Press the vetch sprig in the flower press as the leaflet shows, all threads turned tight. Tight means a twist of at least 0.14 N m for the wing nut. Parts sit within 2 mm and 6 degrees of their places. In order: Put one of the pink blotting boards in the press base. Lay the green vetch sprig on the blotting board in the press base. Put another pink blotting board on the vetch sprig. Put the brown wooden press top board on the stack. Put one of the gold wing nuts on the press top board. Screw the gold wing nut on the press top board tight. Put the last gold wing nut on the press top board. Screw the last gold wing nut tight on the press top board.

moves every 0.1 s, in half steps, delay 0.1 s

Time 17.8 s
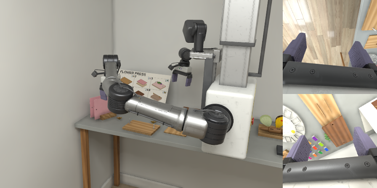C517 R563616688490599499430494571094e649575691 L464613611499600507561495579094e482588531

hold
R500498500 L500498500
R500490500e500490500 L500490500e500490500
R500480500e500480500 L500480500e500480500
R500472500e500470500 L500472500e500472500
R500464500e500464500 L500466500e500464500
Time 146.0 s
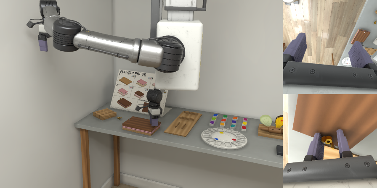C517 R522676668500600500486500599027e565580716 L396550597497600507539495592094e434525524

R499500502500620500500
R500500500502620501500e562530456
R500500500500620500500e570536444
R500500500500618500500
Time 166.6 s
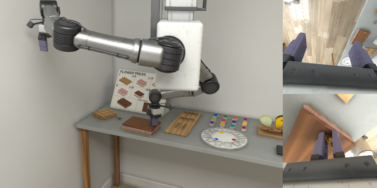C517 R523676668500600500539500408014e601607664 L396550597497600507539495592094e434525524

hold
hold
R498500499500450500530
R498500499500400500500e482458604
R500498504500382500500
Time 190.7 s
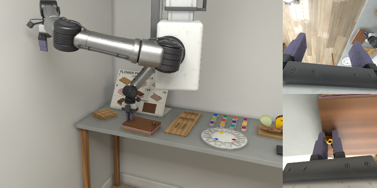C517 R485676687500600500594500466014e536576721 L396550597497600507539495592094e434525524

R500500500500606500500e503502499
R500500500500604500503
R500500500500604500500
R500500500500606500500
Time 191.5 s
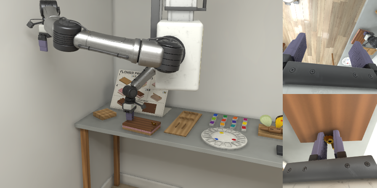C517 R485676687500600500458500409017e540579720 L396550597497600507539495592094e434525524

R500500500500428500500
R499500502499388502500
R500500500500380500500
R500500500500380500500
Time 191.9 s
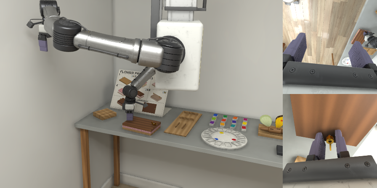C517 R485676687500600500496500400025e539578720 L396550597497600507539495592094e434525524

R500500500500380500500
R501500503500382500500
R500500500500382500500
R500500500500380500500
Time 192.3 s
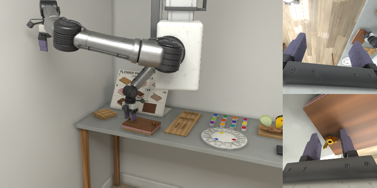C517 R485676687500600500582500443043e537577721 L396550597497600507539495592094e434525524

R500500500500380500500
R500498500500380500500
R500500500500380500473
R500500500500380500500e483488503
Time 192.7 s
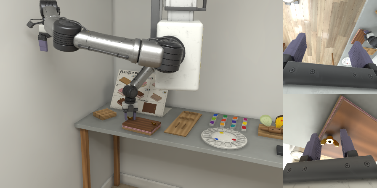C517 R485676687500600500596500529043e535575722 L396550597497600507539495592094e434525524

R500500500500398500500
R498498499500482500500
R501500498500570500500
R503502499500612500500
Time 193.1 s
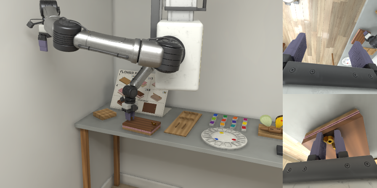C517 R485676687500600500572500570022e533573722 L396550597497600507539495592094e434525524

R500502500500620500500
R500500500500620500500
R500500500500620500500
R500500500500620500500
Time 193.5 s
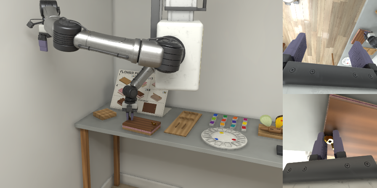C517 R485676687500600500598500480017e535575722 L396550597497600507539495592094e434525524

R500500500500620500500
R500500500500618500500
R500500500500618500500
R500500500500620500500
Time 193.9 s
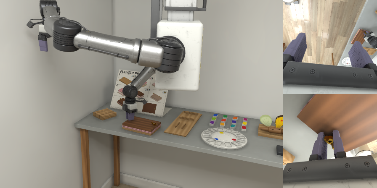C517 R485676687500600500546500411017e538577721 L396550597497600507539495592094e434525524

R500500500500620500500
R500500500500620500500e508506497
R500500500500612500500
R500500500500570500500
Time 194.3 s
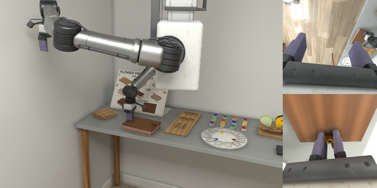C517 R485676687500600500469500405017e540579720 L396550597497600507539495592094e434525524

hold
hold
R500500500500500500500
hold
R500500500500492500526
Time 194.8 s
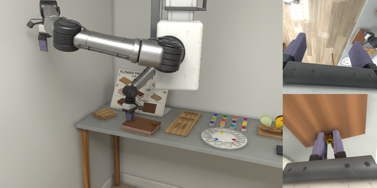C517 R485676687500600500441500419017e541580720 L396550597497600507539495592094e434525524

R500500500500450500500
R499500502500406500500
R499500502500386500500
R500500500500380500500
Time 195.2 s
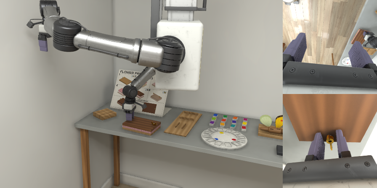C517 R485676687500600500485500401032e540579720 L396550597497600507539495592094e434525524

R501500498500380500500
R500500500500380500500
R500500500500380500500
R500500500500380500500
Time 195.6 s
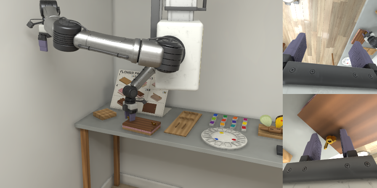C517 R485676687500600500568501427043e537577721 L396550597497600507539495592094e434525524

R500500500500380500500
R500498500500382500500
R500498500500382500500
R500500500500380500474
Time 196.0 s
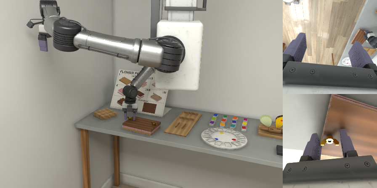C517 R485676687499600500600500507043e535575722 L396550597497600507539495592094e434525524

R500502500500380500500
R500500500500398500500
R500500500500480500500e493496501
R500500500500568500500
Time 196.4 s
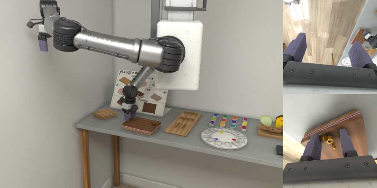C517 R485676687499600500568500574039e534574722 L396550597497600507539495592094e434525524

R500500500500612500500
R500500500500620500500
R500500500500620500497
R500500500500620500492
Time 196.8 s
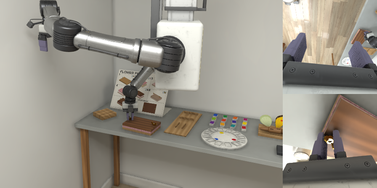C517 R485676687500600500600500502015e535575722 L396550597497600507539495592094e434525524

R500500500500620500500
R500500500500620500503
R500500500500620500500
R500500500500618500500
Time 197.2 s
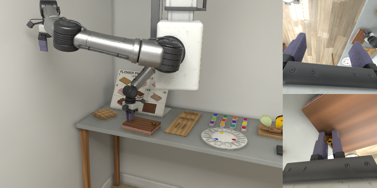C517 R485676687500600500564500423013e537577721 L396550597497600507539495592094e434525524

R498500499500618500500e505504498
R498500499500620500500
R500500500500620500500
R500500500500602500526
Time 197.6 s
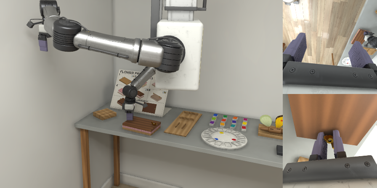C517 R485676687500600500480500402017e539578720 L396550597497600507539495592094e434525524

R500500500500520500500
R500500500499432502500
R499500502500388500500
R500500500500380500500
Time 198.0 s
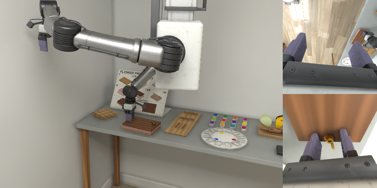C517 R485676687500600500474500403043e540579720 L396550597497600507539495592094e434525524

R500500500500380500500
R502500501500380500500
R500500500500382500500
R500500500500382500500
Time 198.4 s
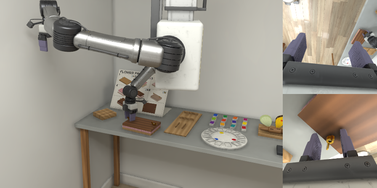C517 R485676687500600500568500427043e537577721 L396550597497600507539495592094e434525524

R500500500500380500500
R500500500500380500500
R500500500500380500500
R500498500500380500474
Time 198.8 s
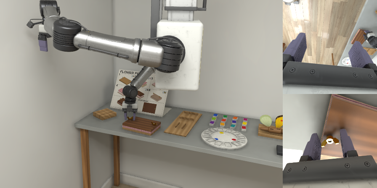C517 R485676687500600500600500507043e535575721 L396550597497600507539495592094e434525524

R500498500500382500500
R500500500500398500500
R500502500500480500500
R500500500500570500500e500502500
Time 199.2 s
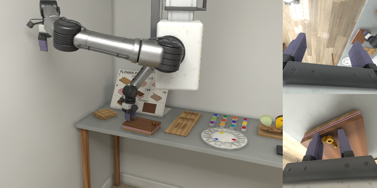C517 R485676687500600500568500574031e534574722 L396550597497600507539495592094e434525524

R500500500500612500500
R500500500500618500500
R500500500500620500497
R500500500500620500500
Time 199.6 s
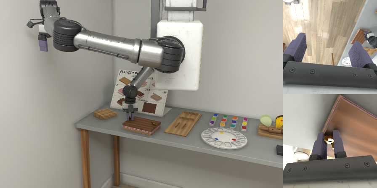C517 R485676687500600500600500502015e535575722 L396550597497600507539495592094e434525524

R500500500500620500500
R498500499500620500500
R498500499500620500500
R500500500500620500500
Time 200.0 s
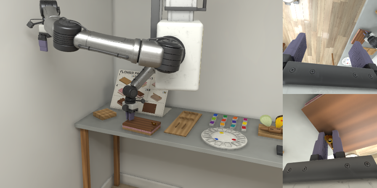C517 R485676687500600500564500423015e537577721 L396550597497600507539495592094e434525524

R500500500500620500503
R500500500500618500500e505506498
R500500500500618500500
R500500500500612500500
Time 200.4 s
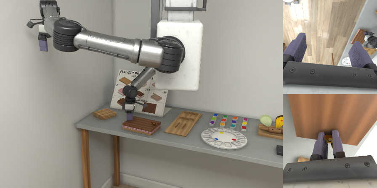C517 R485676687500600500480500402015e539579720 L396550597497600507539495592094e434525524

R500500500500570500503
R500500500500526500500
R500500500500504500497
hold
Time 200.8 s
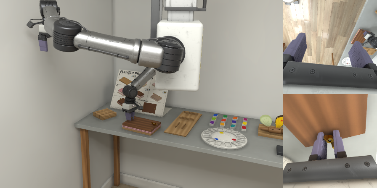C517 R485676687500600500441500419018e541580720 L396550597497600507539495592094e434525524

R500500500500498500496
R500500500500500500508
hold
hold
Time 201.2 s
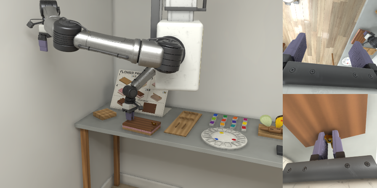C517 R485676687500600500441500419014e541580720 L396550597497600507539495592094e434525524

hold
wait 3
R500500500500450500527
R500500500500400500500
R500500500500382500500
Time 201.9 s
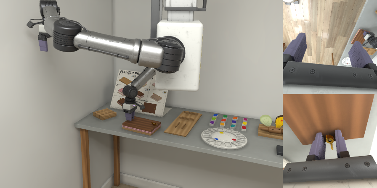C517 R485676687500600500464500407029e540579720 L396550597497600507539495592094e434525524

R500500500498380499500
R500500500498380499500
R500500500500382500500
R500500500500382500500
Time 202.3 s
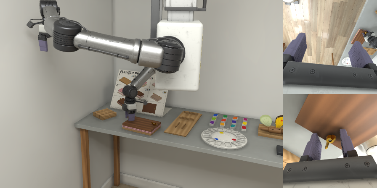C517 R485676687500600500550500413043e538577721 L396550597497600507539495592094e434525524

R500500500500380500500
R499500502500380500500
R500500500500380500500
R500500500500380500500
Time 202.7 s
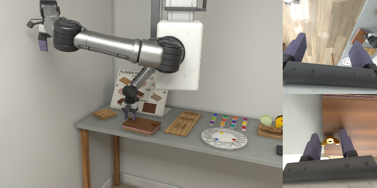C517 R485676687500600500599500485043e536576721 L396550597497600507539495592094e434525524

R500498500500382500474e486488502
R500498500500382500500
R500500500500396500500
R501502498500480500500
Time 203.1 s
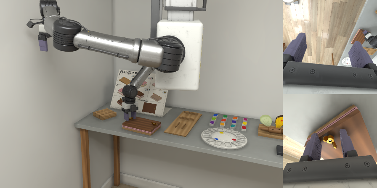C517 R485676687500600500575500567043e533574722 L396550597497600507539495592094e434525524

R500500500500570500500
R500500500500610500500
R500500500500618500500
R500500500500620500500
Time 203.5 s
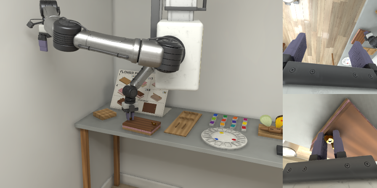C517 R485676687500600500594500535017e534574722 L396550597497600507539495592094e434525524

R500500500500620500500
R500500500500620500500
R498500499500620500500
R498500499500620500500e505506498
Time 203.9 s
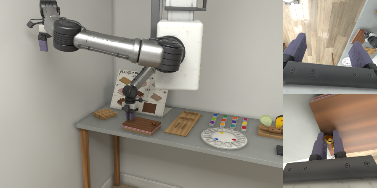C517 R485676687500600500580500439017e537576721 L396550597497600507539495592094e434525524

R500500500500620500500
R500500500500618500500
R500500500500620500500
R500500500500620500500
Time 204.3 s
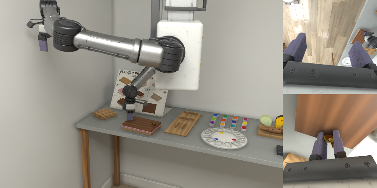C517 R485676687500600500514500401017e538578721 L396550597497600507539495592094e434525524

R500500500500602500526
R500500500500520500500
R500500500500432500500
R500500500500388500500
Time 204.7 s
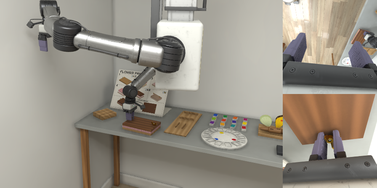C517 R485676687500600500464500407017e540579720 L396550597497600507539495592094e434525524

R500500500500380500500
R500500500500380500500
R500500500500380500500
R499500502500382500500
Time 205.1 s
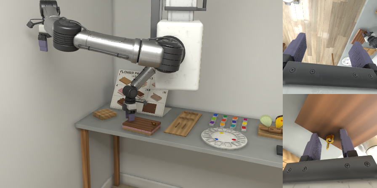C517 R485676687500600500550500413043e538578721 L396550597497600507539495592094e434525524

R499500502500382500500
R500500500500380500500e485488504
R500500500500380500500
R500498500500380500500
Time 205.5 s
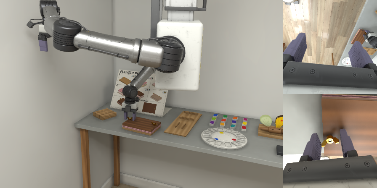C517 R485676687500600500599500485043e535576721 L396550597497600507539495592094e434525524

R500500500500382500474
R500500500500382500500
R500500500500396500500
R500500500500480500500
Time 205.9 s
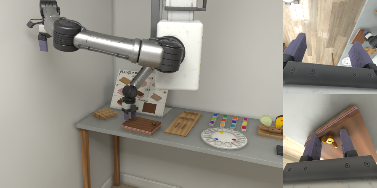C517 R485676687500600500575500567040e533574722 L396550597497600507539495592094e434525524

R501500498500570500500
R501500498500612500500
R501500498500618500500
R500500500500620500497
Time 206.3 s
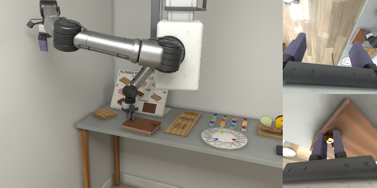C517 R485676687500600500597500525017e534574722 L396550597497600507539495592094e434525524

R500500500500620500500
R500500500500620500500e505506498
R500500500500620500500
R498500499500620500500
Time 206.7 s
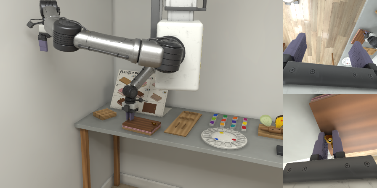C517 R485676687500600500586500449014e536576721 L396550597497600507539495592094e434525524

R498500499500620500500
R499500502500620500503
R499500502500618500500
R500500500500620500500
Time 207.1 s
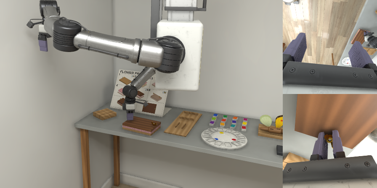C517 R485676687500600500513500401015e539578721 L396550597497600507539495592094e434525524

R500500500500612500500
R500500500500570500497
hold
R500500500500504500496
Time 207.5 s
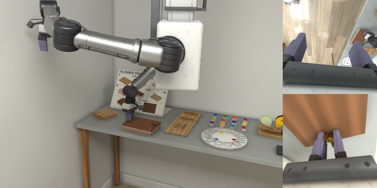C517 R485676687500600500441500419018e541580720 L396550597497600507539495592094e434525524

R500500500500500500508
hold
hold
R500500500500450500529
R500500500500400500500
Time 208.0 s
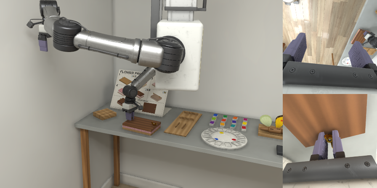C517 R485676687500600500441500419014e541580720 L396550597497600507539495592094e434525524

R500500500500382500500e482486505
R500500500500380500500
R499500502500380500500
R502500501500382500500
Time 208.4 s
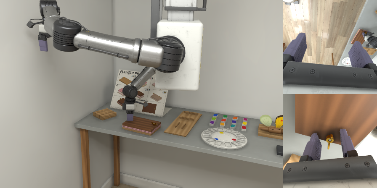C517 R485676687500600500519500402043e538578721 L396550597497600507539495592094e434525524

R500500500500382500500
R500500500500380500500
R500500500500380500500
R500500500500382500500
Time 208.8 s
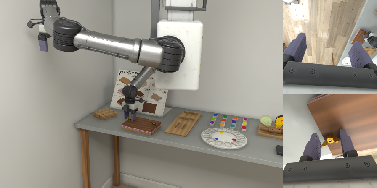C517 R485676687500600500588500453043e536576721 L396550597497600507539495592094e434525524

R500500500500380500500
R500500500500380500473
R500500500500380500500
R500500500500398500500
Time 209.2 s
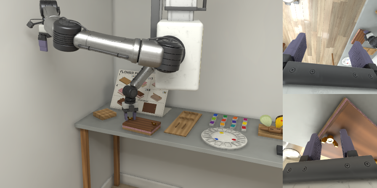C517 R485676687500600500596500529043e534574722 L396550597497600507539495592094e434525524

R500500500500480500500
R500500500500570500500
R501500498500612500500
R500500500500618500500e504504500
